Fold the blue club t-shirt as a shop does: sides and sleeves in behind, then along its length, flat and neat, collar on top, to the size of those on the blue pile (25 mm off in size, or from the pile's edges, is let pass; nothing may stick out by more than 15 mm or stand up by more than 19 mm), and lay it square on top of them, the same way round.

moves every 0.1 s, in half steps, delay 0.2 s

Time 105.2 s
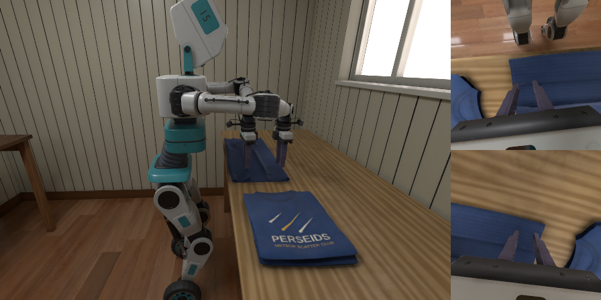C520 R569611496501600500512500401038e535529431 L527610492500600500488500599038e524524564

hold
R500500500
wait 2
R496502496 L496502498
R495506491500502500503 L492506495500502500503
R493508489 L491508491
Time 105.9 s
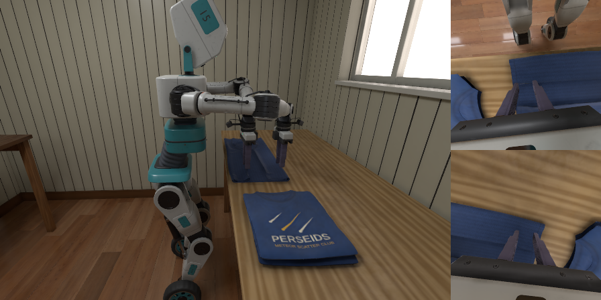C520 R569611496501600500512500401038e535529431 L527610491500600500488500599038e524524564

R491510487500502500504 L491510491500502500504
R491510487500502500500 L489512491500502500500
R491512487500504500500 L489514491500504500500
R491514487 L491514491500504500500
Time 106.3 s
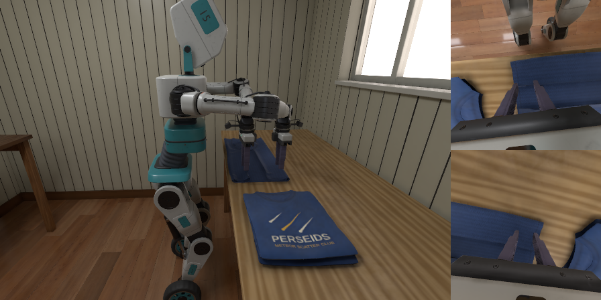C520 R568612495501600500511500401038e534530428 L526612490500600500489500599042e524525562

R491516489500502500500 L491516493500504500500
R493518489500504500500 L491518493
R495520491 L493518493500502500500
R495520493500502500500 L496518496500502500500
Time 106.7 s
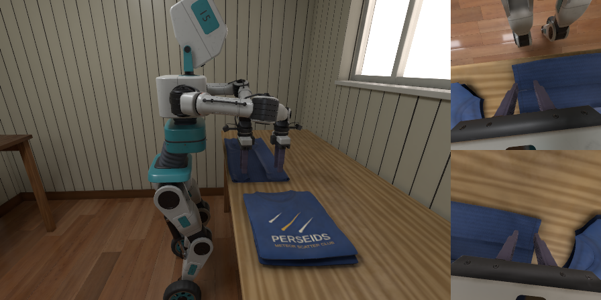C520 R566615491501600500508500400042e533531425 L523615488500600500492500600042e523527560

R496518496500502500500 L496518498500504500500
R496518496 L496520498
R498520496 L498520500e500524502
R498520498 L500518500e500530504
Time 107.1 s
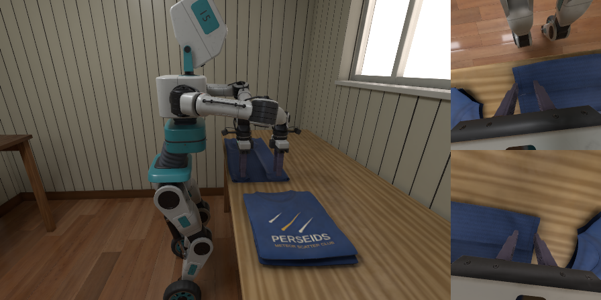C520 R565619490501600500506500400042e532533424 L522619487500600500494500600042e523529558

R500518500 L500518500e500526504
R500516500 L498516500
R498516498 L498514500
R500508500 L500508500
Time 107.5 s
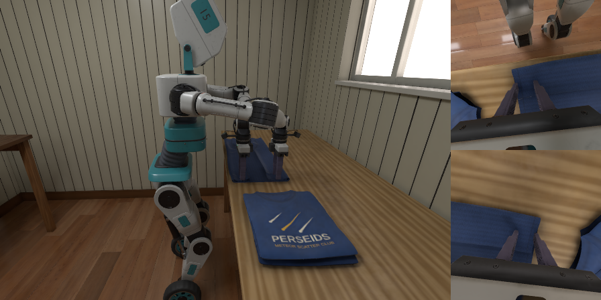C520 R564623489501600500506500400042e532535425 L522623487500600500494500600042e523534559

hold
hold
R500508498500500500497 L498504500500500500497
L498504500500500500497
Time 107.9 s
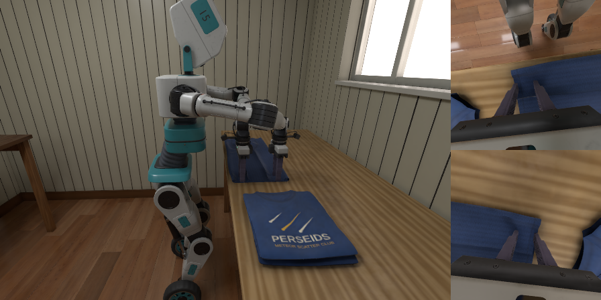C520 R564625489501600500506500400042e532536425 L522625487500600500494500600042e523535559

L500506500
L500506500500500502497
hold
hold
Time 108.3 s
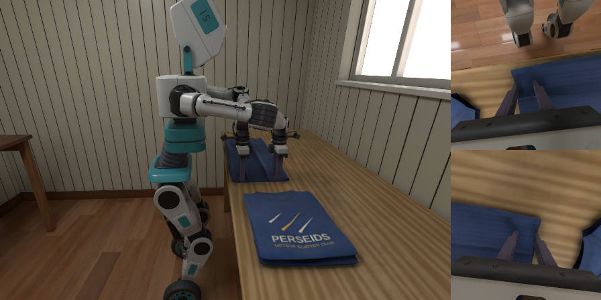C520 R564625489501600500506500400041e532536425 L522625487501600500494500600040e523535559

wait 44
R498508500500500502494 L500504502500500500494
R500508502 L500504504
R500508504500500500490 L499506506502500500490
R499508506 L499506508
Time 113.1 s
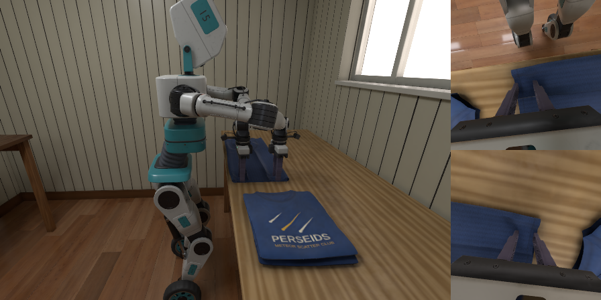C520 R564625489501600500506500400040e532536425 L522625487500600500494500600039e523535559

R497508508500500500490 L499506508500498502494
R497508506500500502494 L501506508
R497508508502500502490 L501506508502500500494
R499508506 L501504508
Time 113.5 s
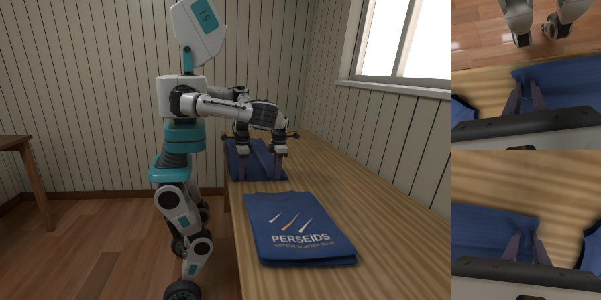C520 R564625490501600499505499400030e533536426 L521625488500600500494500600024e523535560

R499508506500500500494 L499504508500500500495
R497508508 L499506510
R497506506500500500493 L501506510502500500493
R497508506500500500493 L501504508502500500493
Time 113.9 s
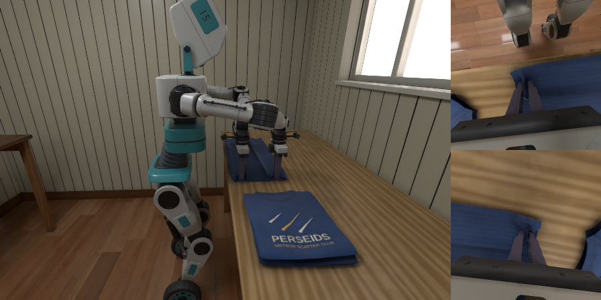C520 R564625492501600500505500400015e533536427 L521625489500600500494500600014e524535561

R499508506500500502495 L501504508
R499506508 L501504510
hold
R498508504 L501506506502500500490
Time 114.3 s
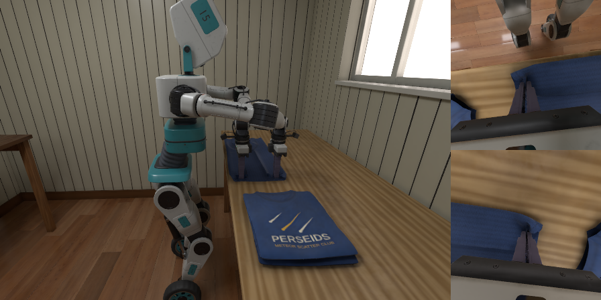C520 R564625493501600500505499400003e534536428 L521625490500600500494500600006e524535562

hold
hold
hold
R498506498502500500511 L502502500500500500510
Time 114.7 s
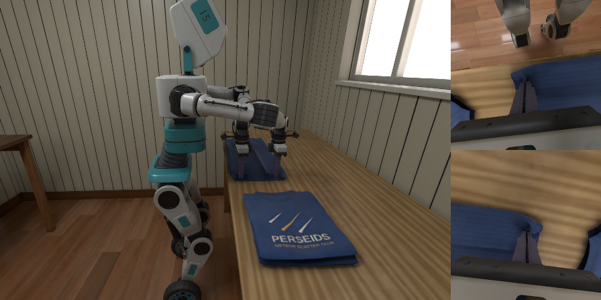C520 R564625493501600499505499400003e534536428 L521625491500600500494500600004e524535562

R498504496502500500519 L502502498500500502518
R499504492 L503502494
R499504488500500500527 L501500490500500500526
R499502488 L501502490
R499502490498500502514 L501502490502500500508
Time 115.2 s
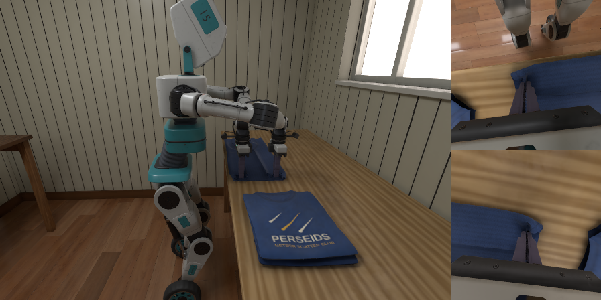C520 R564625493501600500505500400003e533536427 L521625490500600500494500600013e524535562

R501502488500500502500 L501500490
R501502488502500500508 L501498492502500500508
R499500488504500500500 L501500494
R499498490504500500500
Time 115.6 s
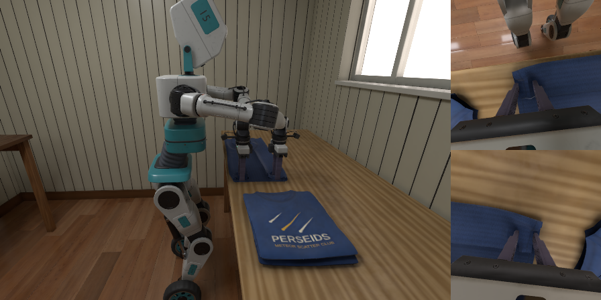C520 R564625491501600500505500400038e533536425 L521625488500600501494499600038e523535559

R501498492
hold
hold
hold
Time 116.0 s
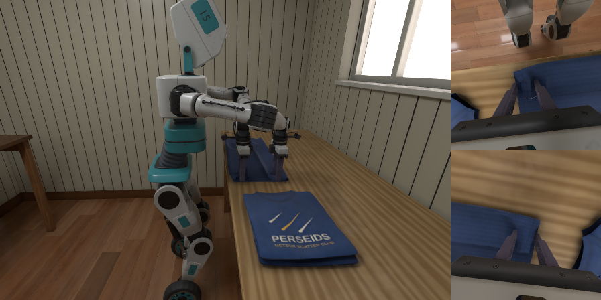C520 R564624488501600503505503400046e531536422 L521625487500600501494499600046e523535558

hold
hold
L498500500
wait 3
R500502502502500500503 L500500502500500500503
R500502504 L500500504502500500500
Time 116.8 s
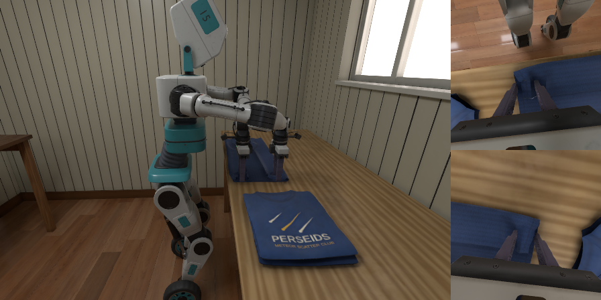C520 R564624488501600503505503400046e531536422 L521624487500600501494499600046e523535558

R499502506 L501502506
R499502506502500500500 L502502504504500502500e498516500
R500502504 L500500504e498524500
R500502502 L500500502502500502500e500518504
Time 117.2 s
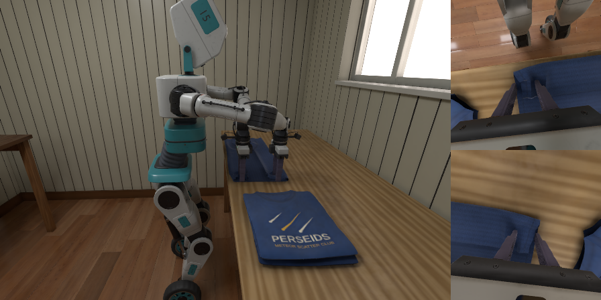C520 R564624489500600504505504400049e531536422 L521625488500600502494498600049e523535558

R500506502 L500504502e500518504
R500506502 L502506500502500500500e498516502
R500508500 L500508500e496518498
R500510500 L500508500e498518504
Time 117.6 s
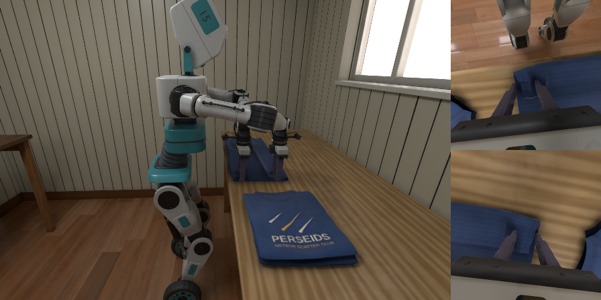C520 R564625490500600504505504400049e531537423 L521625488498600504494496600049e523539559

Le498516502
hold
hold
R498510500
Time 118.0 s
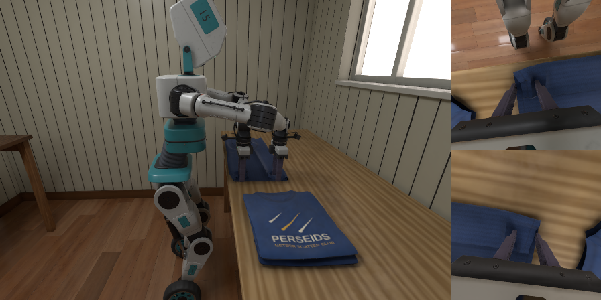C520 R564625490501600504505504400050e531537423 L521625488498600504494496600049e522542559

hold
R500510500504500500500 L500508500
R500510498506500501494 L500508500502500500494
hold
hold
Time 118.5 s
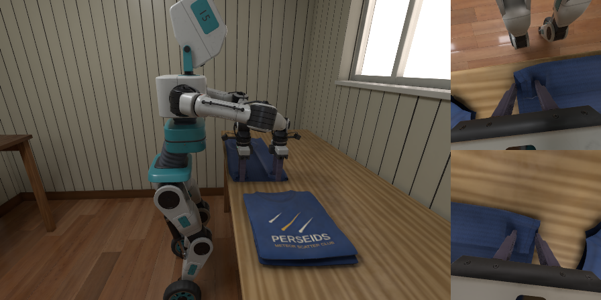C520 R564625490501600505505505400050e531537422 L521625488498600504494496600049e522543559

hold
hold
hold
R498510500502498502495 L500508502500500502495
R498510502 L500508504
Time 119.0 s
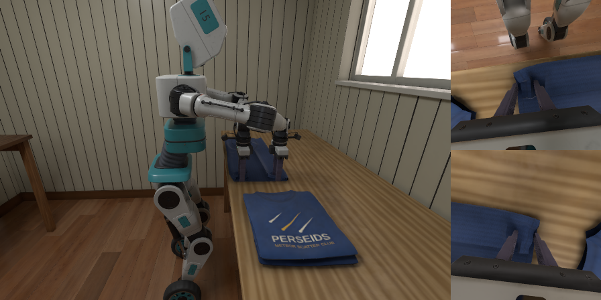C520 R564625490501600506505506400044e531537422 L521625488498600505494495600043e522543559

R498510504502500500495 L499508506502500500495
R497510506 L501508508
R497510506502500502495 L501508508504500500495
R497510508504500502500 L501508510
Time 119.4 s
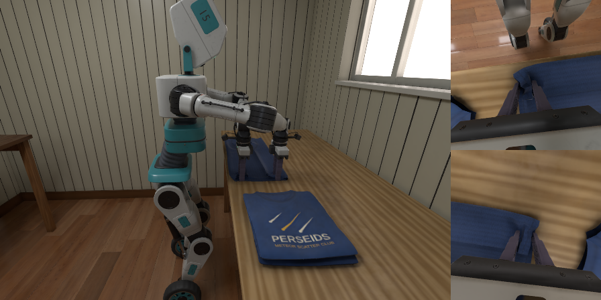C520 R564625490501600506506506400034e531537422 L521625488498600504494496600034e522543559

R497510508504500502495 L501508510502500500495
R497510508 L501508510504500500500
R499510506502500500494 L501508510504500500495
R499510506504500500500 L501508510
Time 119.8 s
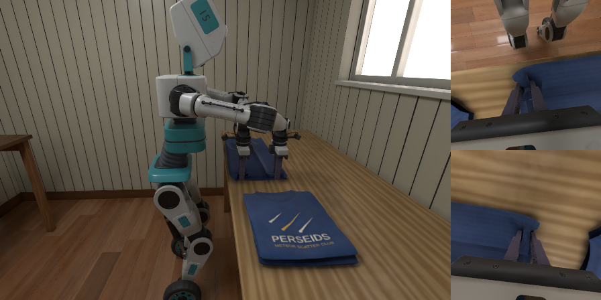C520 R564625491501600508505508400025e531537422 L521625490498600506494494600024e522542559

R497510506504500502495 L501508510504500502494
R497510508504498502500 L501508510
R497510506504498500493 L499508510504500500493
R499510506504500500493 L499508510504500500493
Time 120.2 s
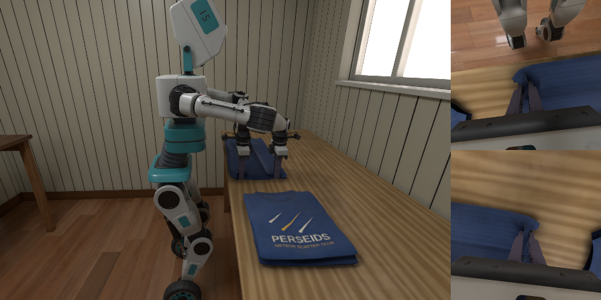C520 R564625493501600509505509401015e531537422 L521625491498600507494493600014e522542559

R499510506 L501508510
R499508508 L501506510
R497508508 L501506510
hold
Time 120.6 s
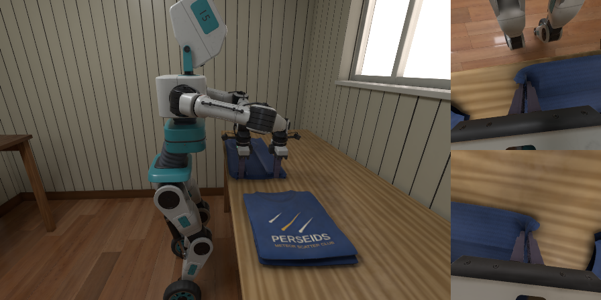C520 R564625494501599511505511401009e531538422 L521625492498600509495491599007e522542560

hold
hold
R498502502 L500500504
R498494504498500502500 L500492504
R500486504 L500484502500500498500
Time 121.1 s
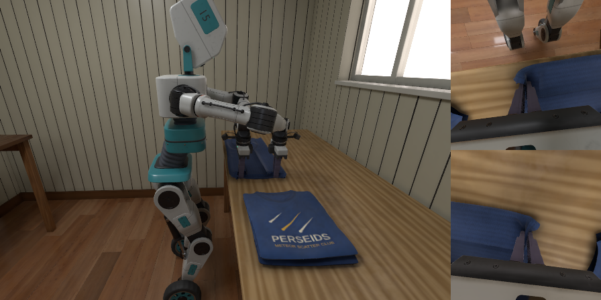C520 R564625495501599511505511401009e531538422 L521625493498600509495491599007e523542560

R502480504 L500480502
R500478502498500500500 L500478502
R500478502 L500476502498500500500
R500476504498500500500 L500474502
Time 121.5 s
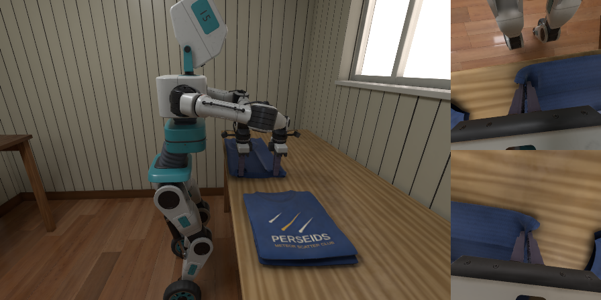C520 R564623495500599510505510401008e532537423 L521623494499600509494491599007e523540561

R500472504 L500474502
R500470502498498500500e504478504 L500472500500500498500
R500472500 L500470500
R500470502498500502500 L500470502
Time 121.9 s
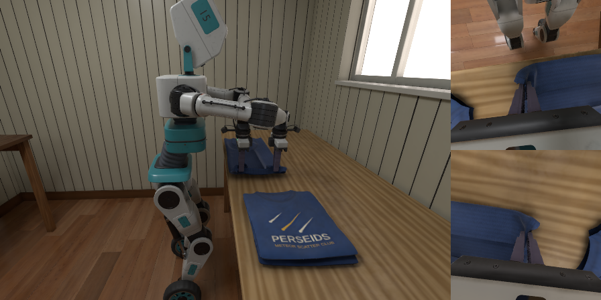C520 R564616496501600509505509401008e532534424 L521616494499600508494492600007e524537563

R500468502 L500468500498500500500
R500466500498500500500 L498466500
R500466500 L500466502
R500464500498500500500 L500464502
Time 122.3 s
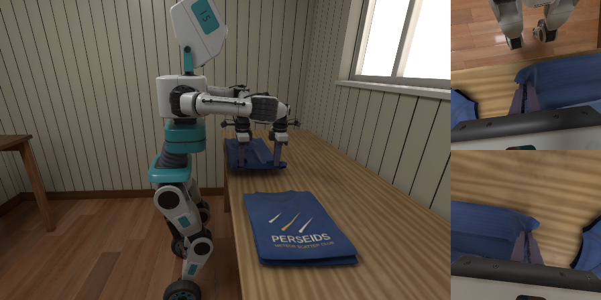C520 R564610496500600508506508400008e532530424 L521609494500600507494493600007e524533564

R498464502 L500464500498500500500
R500462502 L500464500
R500462500498500500500 L500464502
R500462500 L500462500
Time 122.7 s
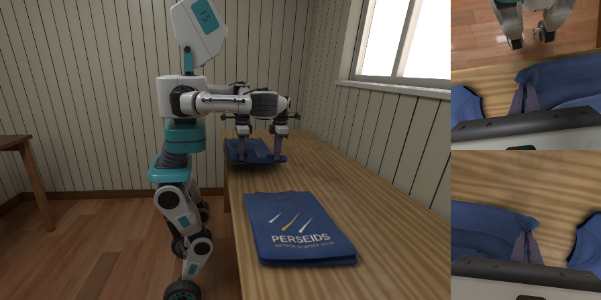C520 R564602496500600506506506400008e532526424 L521601494500600506494494600007e525529565

R500462502 L500462500
R500462500498500502500 L500460500498500500500
R500460500 L500460500
R498462502498500500500 L500462502
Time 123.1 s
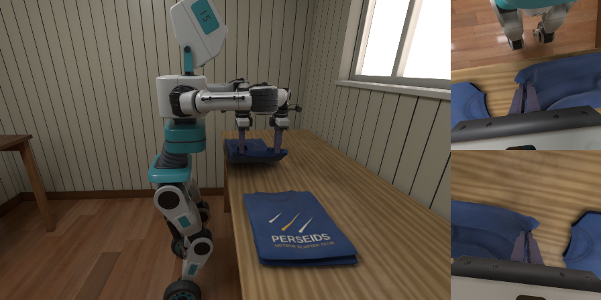C520 R563593497501600506506506400008e532522424 L521593494500600506495494600007e524525565

R500462500 L500462500498498500500
R500462500498500500500 L500462500
R500460500 L500462502
R500462502 L500462500
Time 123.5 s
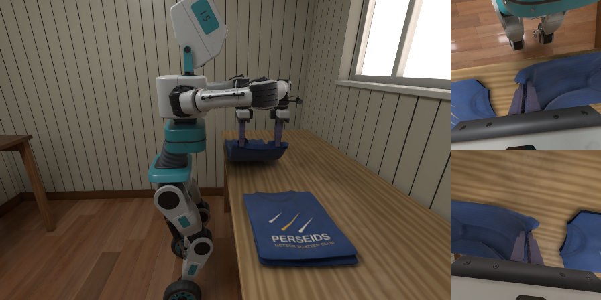C520 R563586497501600504506504400008e532519425 L521585495500600505494495600007e524521567

R500462500498500500500 L500462500498500502500
R500462500 L500462500
R500464500 L500464502e493464505
R500464500498500500500 L500466500e489452505
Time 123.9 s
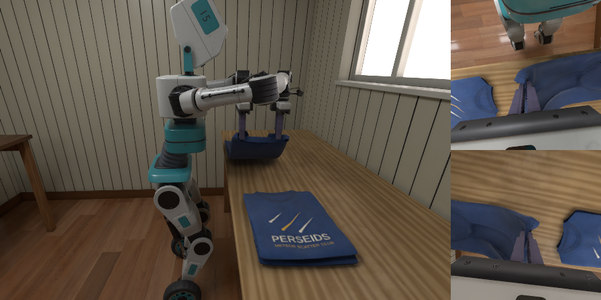C520 R563576497501600503506503400008e532515427 L521576495500600503494497600007e524517567

R498464502 L500466500498500500500
R500466502498500500500e497476508 L500466500
R500468500 L500466500
R500468500 L500468500
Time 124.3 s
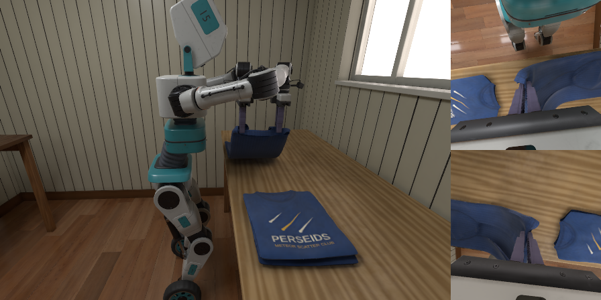C520 R563568497501600502506502400008e532511428 L521568495500600502494498600007e522509568

R500468500 L498470500498500500500e492476503
R500470500498500500500 L500470502e489468507
R500472500 L500470502e489470505
R500474500 L500472500498500500500e492478501
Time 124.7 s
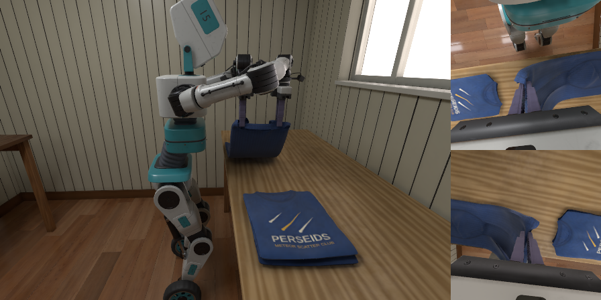C520 R563561497501600502506502400008e531507429 L521561495500600501494499600007e521505568

R500474500 L500476498
R500476500498500500500 L500478500
R500478500 L500478500
R500480502 L500480500
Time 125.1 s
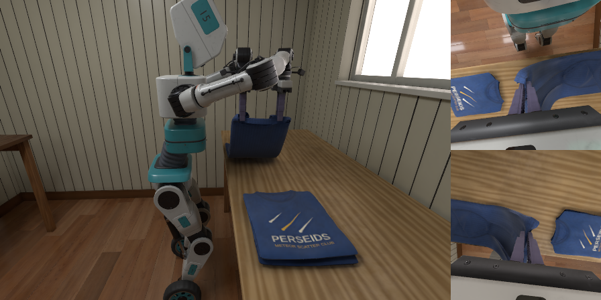C520 R563556497501600501506501400008e530504431 L521555495500600500494500600007e519500569

R500482500 L500482500e492480503
R500490500
hold
hold
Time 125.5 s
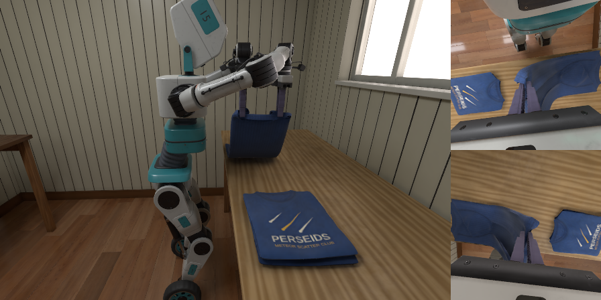C520 R563550497501600500506500400008e530502432 L521550495500600500494500600007e518497569

hold
hold
hold
hold
hold
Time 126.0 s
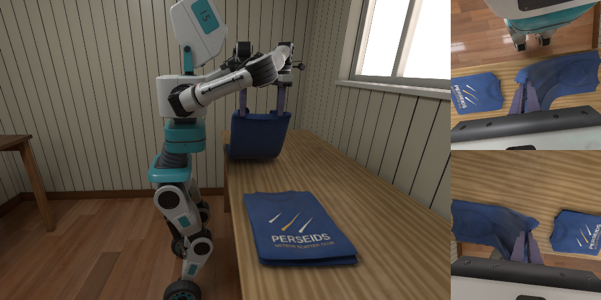C520 R563550497501600500506500400008e530502432 L521550495500600500494500600007e517496569

R500492500 L500492500
R500484500 L500484500
R498480500 L500478500e492484501
R498478500e491478505 L500478500e488478501
R500474500e489472507 L500474500e486476501
R500472500e491474509 L500472500498500500500e486476501
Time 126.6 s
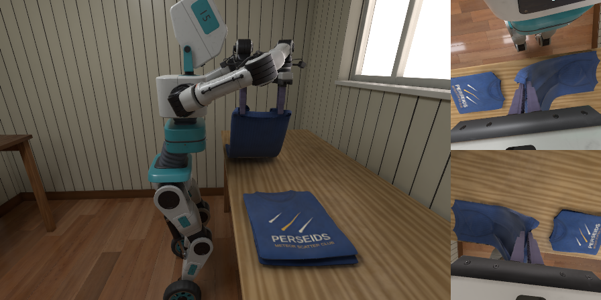C520 R563547497501600500505500400008e530501433 L521547495500600500494500600007e517495568

R500474500e491478507 L500474500
R500474500e491478507 L500476500
R500480498e493480507 L500480500
R500484500e491482505 L500484500e488482497
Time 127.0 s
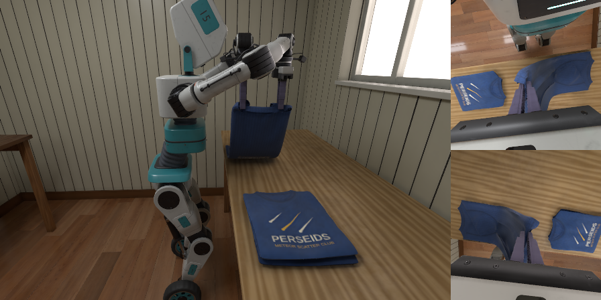C520 R563542497501600500505500400008e528495434 L521542495500600500494500600007e514490569

R500490500 L500490500
hold
hold
hold
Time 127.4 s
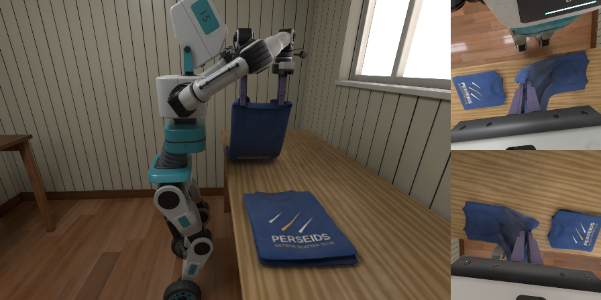C520 R563538497501600500505500400008e526492435 L521538495500600500494500600007e512487568

hold
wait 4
R499504506 L499506506
R499510512 L499510512
R500514518 L498514516
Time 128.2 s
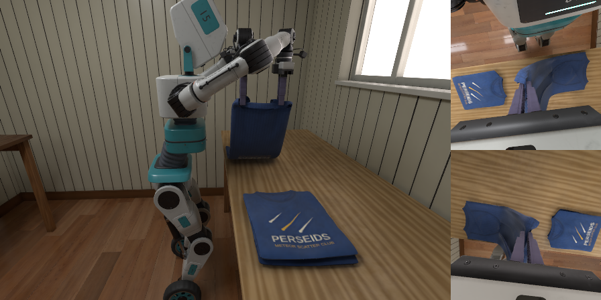C520 R563538497501600500505500400008e526492435 L521538495500600500494500600007e512487568

R500516520 L500516518
R500518520 L500516520
R498518520 L498518520
R498518522 L498520522
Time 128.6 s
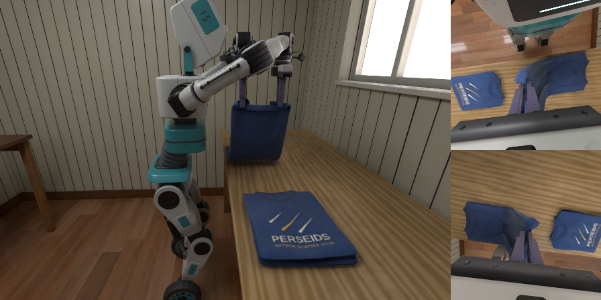C520 R563541501501600500505500400008e527492437 L521541499500600499494501600007e513488572

R499520524 L499520524
R499522524 L499520526
R499524526 L497522526
R499526528 L497526526
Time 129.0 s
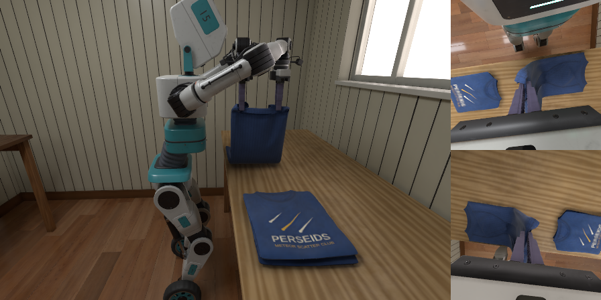C520 R563546506501600500505500400008e529494440 L520546504500600499494501600007e515490578

R499526526 L499526528
R499526528 L499526528
R499526528 L499526528
R497528528 L499528528
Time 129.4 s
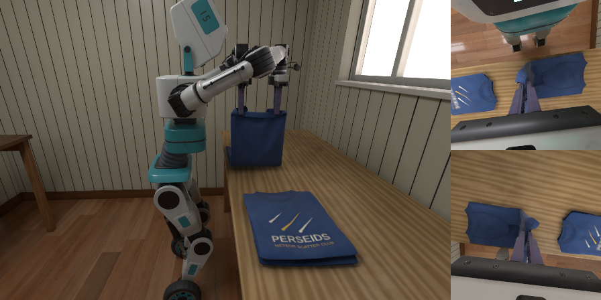C520 R562551511501600500506500400008e531495444 L520551509500600499494501600007e516493584

R499528528 L499528528
R499526528498500500500 L497526528
R497526528 L497526528498500500500e497508532
R497526528498500500500 L499526526
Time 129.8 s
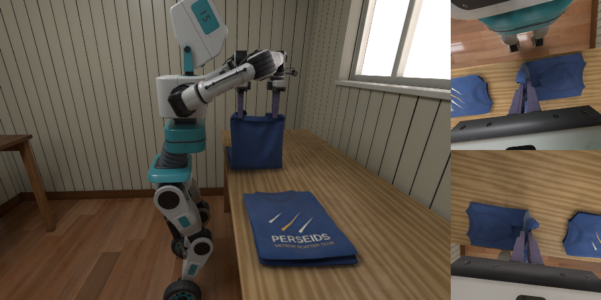C520 R562557518501600500505500400008e533498449 L520557516500600499494501600007e517496591

R499524526496500500500 L499524526496500500500
R499524524496500500500 L497524526
R499524526496500500500 L497524526496500500500
R500524524496500500500 L500522524496500500500
